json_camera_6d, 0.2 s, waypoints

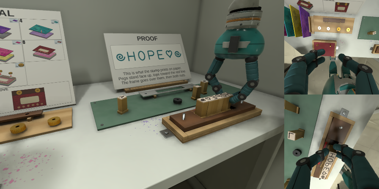R 209 0 343, 1 94 34, 74 22 -64, 12, tips 0 -15 145, 12 12 145, -12 15 147. L -265 -121 116, 0 93 38, 91 -16 39, 34, tips 0 26 145, 12 -25 146, -12 -25 146. Base. Camera 989, 0 -92 -38
{"right": {"position": [0.209, 0.000, 0.343], "rotation": [0.672, -0.261, 0.693, 0.741, 0.218, -0.636], "gripper": 0.012, "thumb": [0.000, -0.015, 0.145], "index": [0.012, 0.012, 0.145], "middle": [-0.012, 0.015, 0.147]}, "left": {"position": [-0.265, -0.121, 0.116], "rotation": [-0.421, -0.344, 0.840, 0.907, -0.161, 0.389], "gripper": 0.034, "thumb": [0.000, 0.026, 0.145], "index": [0.012, -0.025, 0.146], "middle": [-0.012, -0.025, 0.146]}, "base": [0.000, 0.000, 0.000]}

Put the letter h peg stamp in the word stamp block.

{"right": {"position": [0.209, 0.001, 0.343], "rotation": [0.673, -0.261, 0.692, 0.740, 0.224, -0.635], "gripper": 0.000, "thumb": [0.000, -0.013, 0.144], "index": [0.012, 0.012, 0.145], "middle": [-0.012, 0.011, 0.146]}, "left": {"position": [-0.265, -0.121, 0.116], "rotation": [-0.421, -0.344, 0.839, 0.907, -0.160, 0.389], "gripper": 0.034, "thumb": [0.000, 0.026, 0.145], "index": [0.012, -0.025, 0.146], "middle": [-0.012, -0.025, 0.146]}, "base": [0.000, 0.000, 0.000]}
